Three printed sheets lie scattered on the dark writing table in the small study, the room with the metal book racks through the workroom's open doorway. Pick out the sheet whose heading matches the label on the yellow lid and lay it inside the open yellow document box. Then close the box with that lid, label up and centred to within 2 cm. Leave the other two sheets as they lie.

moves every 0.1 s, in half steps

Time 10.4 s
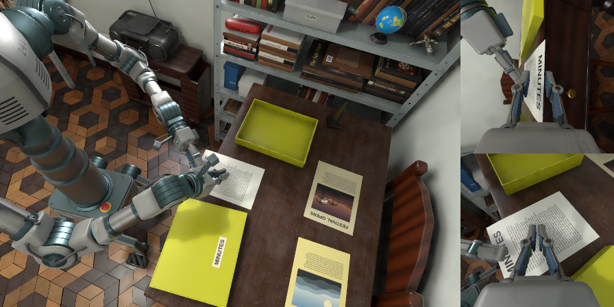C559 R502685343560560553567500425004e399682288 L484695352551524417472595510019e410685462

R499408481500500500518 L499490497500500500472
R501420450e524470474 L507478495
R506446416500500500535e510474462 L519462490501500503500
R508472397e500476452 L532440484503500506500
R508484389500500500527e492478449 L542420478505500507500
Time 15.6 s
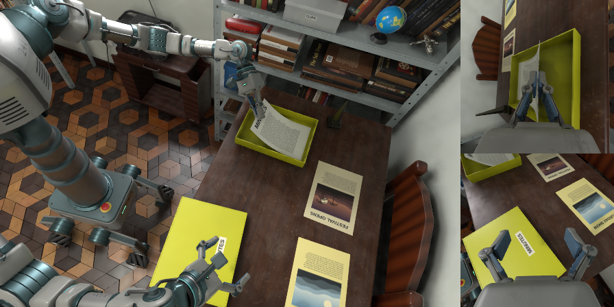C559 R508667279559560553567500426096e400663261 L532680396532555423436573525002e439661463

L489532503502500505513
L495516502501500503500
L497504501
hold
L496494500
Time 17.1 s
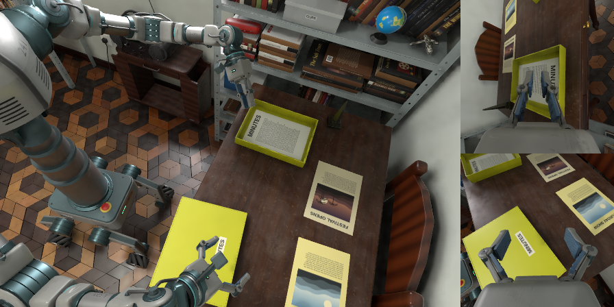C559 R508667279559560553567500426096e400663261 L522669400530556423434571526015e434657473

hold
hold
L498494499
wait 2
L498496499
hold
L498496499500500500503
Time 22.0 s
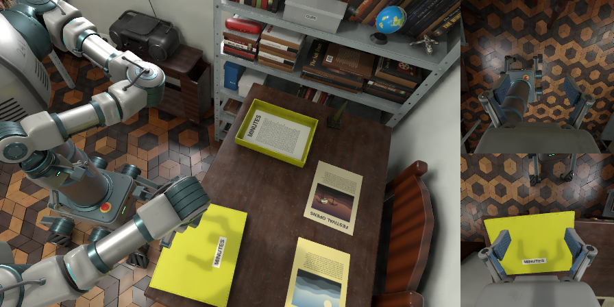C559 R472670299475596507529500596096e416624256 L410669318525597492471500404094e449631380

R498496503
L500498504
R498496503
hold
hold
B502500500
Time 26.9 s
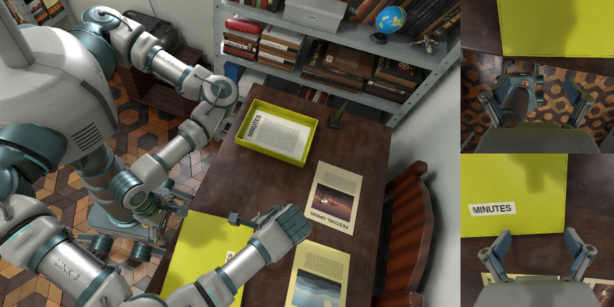C559 R523688291474596506523500597096e469629245 L465693305526596494478500403094e497634372

R524502465 L511496472500498500500
R519512471503498499500 L513496473500498500500
R506522485 L510496478498498499500
R498522496 L506498485498498499500
R494514503 L503498495
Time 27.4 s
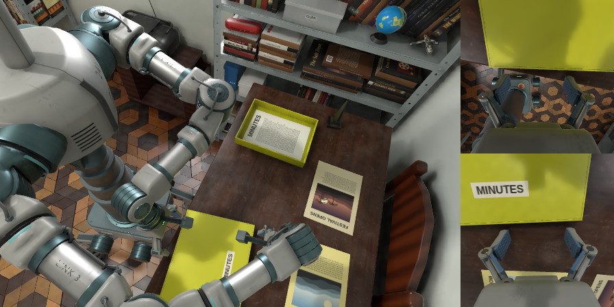C559 R527692285474596508521497598096e469631246 L468693298526596495480500402094e495633368

L500496500
hold
hold
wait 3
L498500503
hold
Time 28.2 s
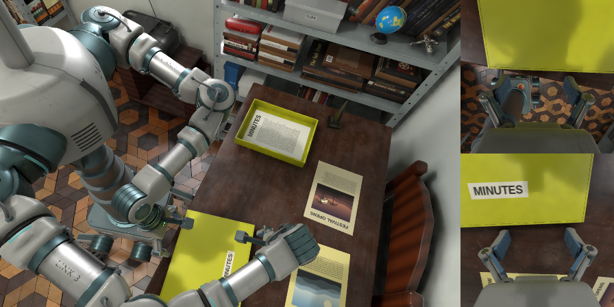C559 R527693285474596508521498598096e469631245 L468693297526596495480500402094e495633368

hold
hold
R495496502 L500496500
R492496502 L504496500
R489498503 L507498499
R488498505 L509498500
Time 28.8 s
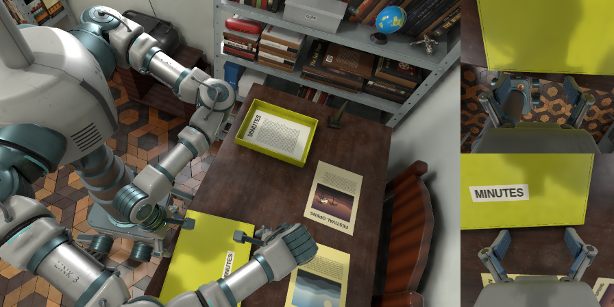C559 R526693285474596508521498598096e468631244 L469693297526596495480500402094e495633368

R488496505 L509496500
R488496505 L510496499
R486496504 L510498499
R485498506 L513498498
L513496501
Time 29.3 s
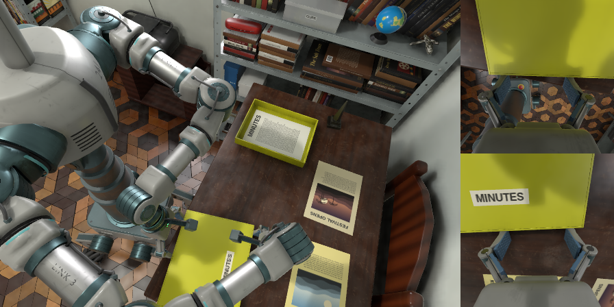C559 R524692285475597508521498598096e467631243 L470693297525597495479500402095e495633369

hold
hold
hold
R487484506 L513482501
R487468506 L513464501
R489452512 L516448504
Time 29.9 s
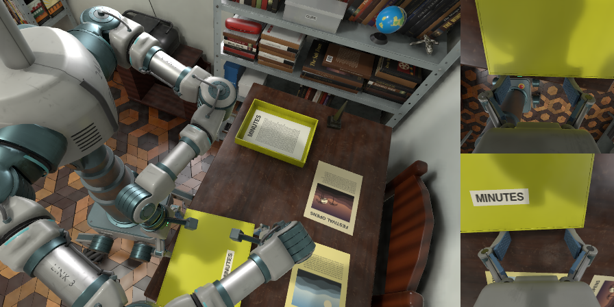C559 R524689285475597508521498598096e467630242 L470690297525597495479500402095e495631369

R492444518 L520440514499500497500
R499452522501508503500 L529448530499508497500
R503466523501518503500 L539464549499518497500
R509482528501526503500 L551482568498526496500
R515492538502530504500 L560490580498530496500
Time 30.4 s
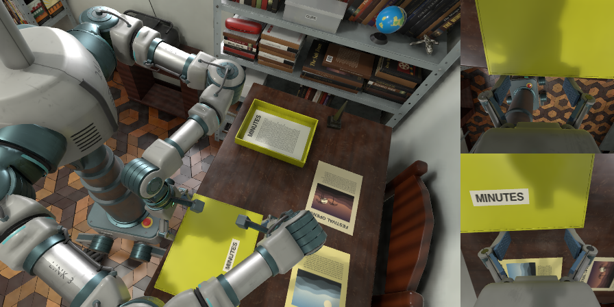C559 R528679289477597510533498594096e469625245 L476680307524597492467500406095e502625381

R517498544502532504500 L565494588499532497500
R514502545502534504500 L569494590499534497500
R510502547501534503500 L568498587498534496500
R509500549501534503500 L567498584498532496500
R508498551502534501500 L568494582499532497500
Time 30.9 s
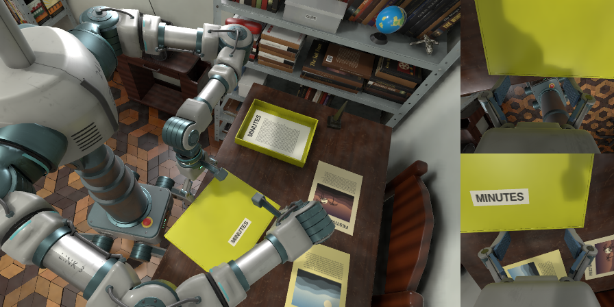C559 R534679298481597517561498579096e473626251 L490680332520597484439500421095e507623415

R505502551503534502500 L568494578498532499500e483482619
R505502556503532502500 L568498575497532498500
R502500557502534501500 L569496573498532496500
R501498558503534499500 L570496572498534496500
R499500559504534500500 L570494567497534498500
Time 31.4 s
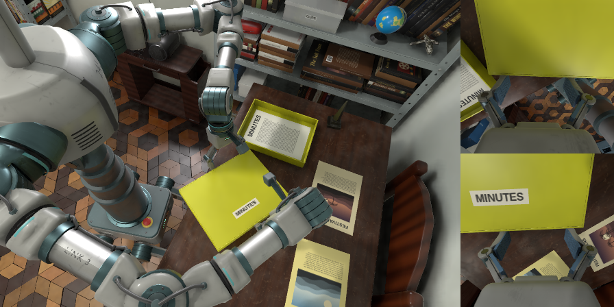C559 R538679308487597522583498556096e475627254 L507680354514597479417500444095e499620444

R498500561504534500500 L566494565497532498500
R497500565504532500500 L566494563497532498500
R495496566503532499500 L564496557497532498500
R493496565503534499500 L563496554497532498500e480494532
R494498568504534500500 L564496553497534498500
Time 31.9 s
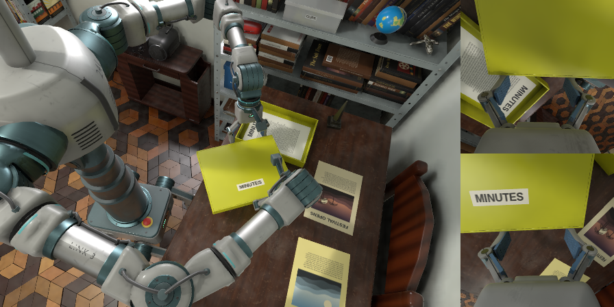C559 R539680320495597525596498527096e477628258 L524681374506597476404499473095e490618460

R492498571504534500500 L562496549497534498500
R493496574504532500500 L558496547497532498500
R492496576505532498500 L556498543497532498500
R489498576505534498500 L557498541498534499500
R491494577503534499500 L554498538498534499500
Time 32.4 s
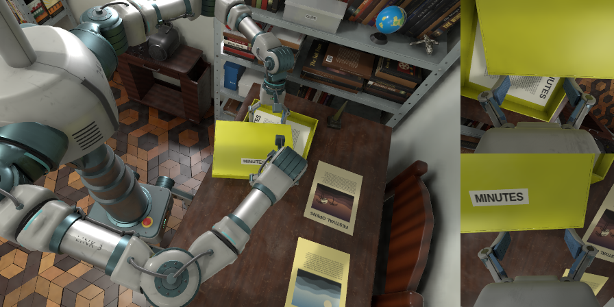C559 R538681335503597525600498494096e479629263 L540681391498597474400499505095e487619463

R491494577503532499500 L550496533498532499500
R491494577504530498500 L545496530498530499500
R492496571505526498500 L536498522498526499500
R492494562505522498500 L529498514498522499500
R495494550504516498500 L519496504498516499500
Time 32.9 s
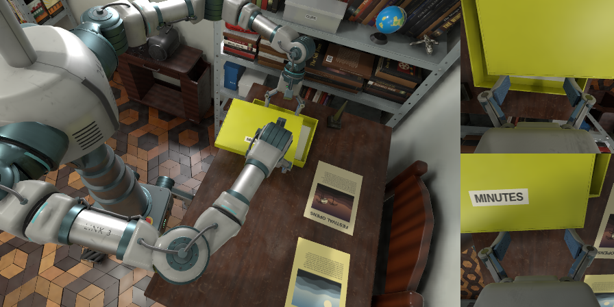C559 R536681350510597523595498468096e482629272 L553681404491597476405499532095e490620459

R499494538504510498500 L509496496498510499500
R498494529505506498500 L499496490
L495498481497502501500
hold
R499494513
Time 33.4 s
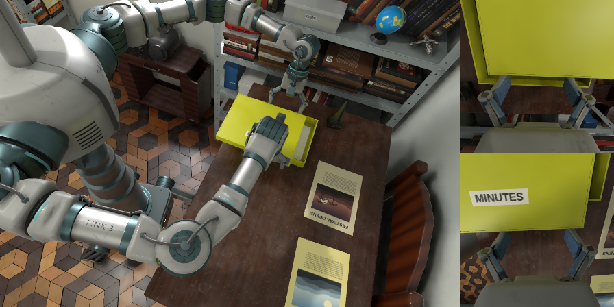C559 R535681354512597523593498463096e483629275 L556681406490597476407499537095e491620458

L493496480
R511496518504500498500 L504496481498500499500
R525500521505500496500 L518496485500500496500
R539506524507500492500 L532498488499500493500
R547508527508500491500 L540500490499500493500
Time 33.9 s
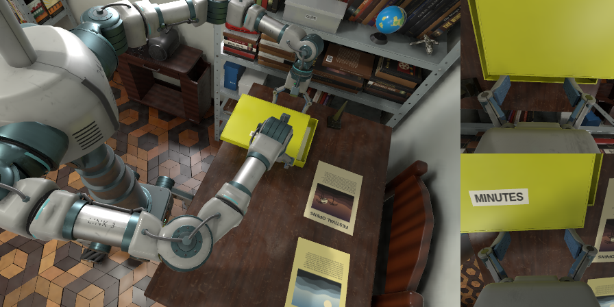C559 R540683355514596524593496463096e483630277 L560681407492597478407501537095e493620455

R543506525507500492500 L535498490499500493500
R535502524506500494500 L527500488
R526498524 L519498488499500497500
R518494524 L512498486499500497500
R515494522 L510498487
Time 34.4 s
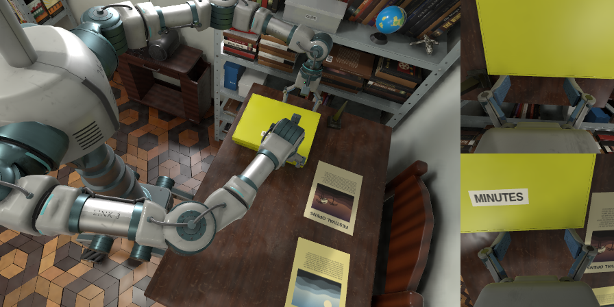C559 R549685357517595525593493463096e484630285 L569682410496598479407503536095e497621449

R515494522 L508498486
R511496520503500499500 L504502484496500500500
R505496519502500501500 L500508484494500503500
R502500517502500504500 L496512482494500506500
R500500516502500505500 L495514481494500506500
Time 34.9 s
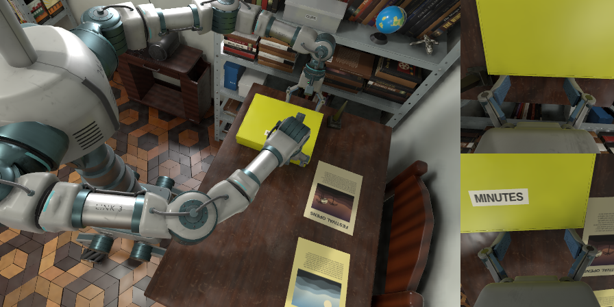C559 R552686358515596524593494464096e485630290 L572684411494597478407502536095e498622446

R500498516500500504500 L495514481494500506500
R500498516500500504500 L495510481
R500504516 L494512478495502504500
R496506516502502501500 L494514478
R496504516 L492510477
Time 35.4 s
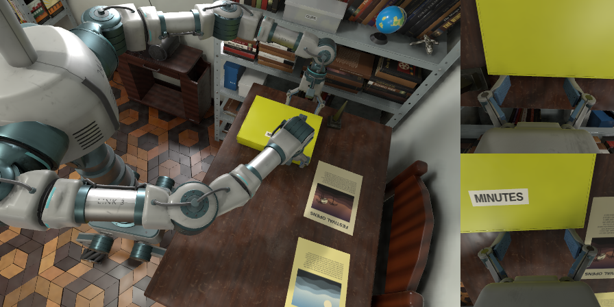C559 R553688359511597522593497463096e485630294 L573689411490596476407499537095e500625442

hold
hold
hold
R495494509 L494496485
R494492503 L496494491
